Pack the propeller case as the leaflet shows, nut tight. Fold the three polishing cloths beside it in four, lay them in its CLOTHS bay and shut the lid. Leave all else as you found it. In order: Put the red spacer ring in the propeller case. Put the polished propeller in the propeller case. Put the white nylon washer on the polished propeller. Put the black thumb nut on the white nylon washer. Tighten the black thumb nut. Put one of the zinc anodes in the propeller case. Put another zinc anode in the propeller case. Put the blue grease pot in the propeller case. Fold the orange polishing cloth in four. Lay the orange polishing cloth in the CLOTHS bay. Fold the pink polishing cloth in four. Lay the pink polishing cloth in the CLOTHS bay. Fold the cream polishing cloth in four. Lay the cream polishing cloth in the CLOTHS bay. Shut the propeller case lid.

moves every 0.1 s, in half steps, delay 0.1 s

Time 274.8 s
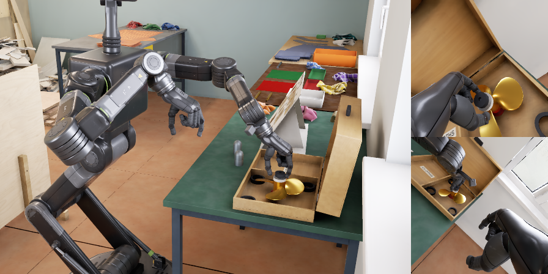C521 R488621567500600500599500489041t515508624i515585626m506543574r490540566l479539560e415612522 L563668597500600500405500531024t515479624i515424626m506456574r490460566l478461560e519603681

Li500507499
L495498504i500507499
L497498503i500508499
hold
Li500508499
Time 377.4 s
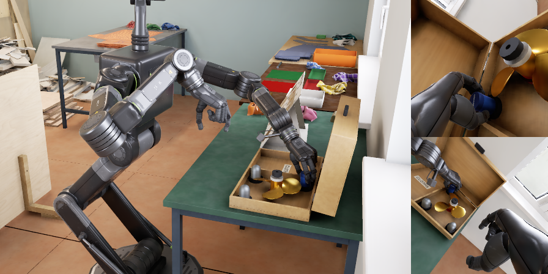C521 R508621579500600500599500485041t515508624i515585626m506543574r490540566l479539560e433612536 L590678610530595492463520591030t515476624i524431625m506431625r490458556l478459552e545622711

L499506503
L499504503e501496497
L499504503
L499498503
hold
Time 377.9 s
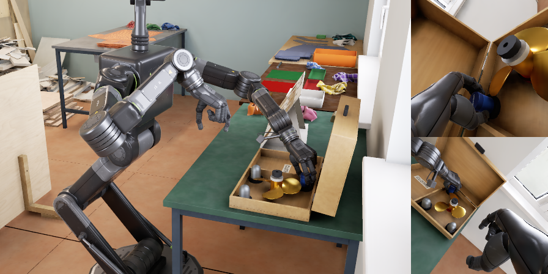C521 R508621579501600500599499485041t515508624i515585626m506543574r490540566l479539560e433612536 L590679610530595491463520591029t515475624i524431625m506430625r490458556l478459552e545622710

hold
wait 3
Lt502488498i498507499m500506498r500499500l500500499
Lt501495499i499503499m500502499l500500499
Lt500501500i500499500m500499500r500501500l500500501
Lt500501500r500501500l500500501
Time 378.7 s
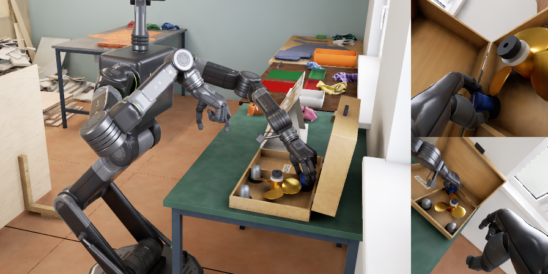C521 R508621579501600500599499485041t515508624i515585626m506543574r490540566l479539560e433612536 L590679610530595492463520591030t515476624i524431626m506430625r490458556l478459551e545622710

Lt500502500i500498500m500498500
Lt500502500i500498500m500498500
Lt500505500i500495500m500495500r500500501
Lt500506500i500494500m500494500r500500503l500500501
Lm500496500r500501504l501503503
Lt500504500r500501507l501502505
Ll501501503
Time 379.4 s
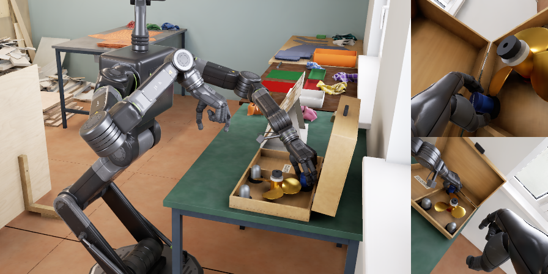C521 R508621579500600500599500485041t515508624i515585626m506543574r490540566l479539560e433612536 L590679610530595492463520591043t515481624i524423625m506423625r490459559l478460554e545622710

Lt500504500l500500502
Lr500500502l500500502
Lr500500502
Lt499505500
Ll501500502
hold
Lt499505500
L498488505
L496468506
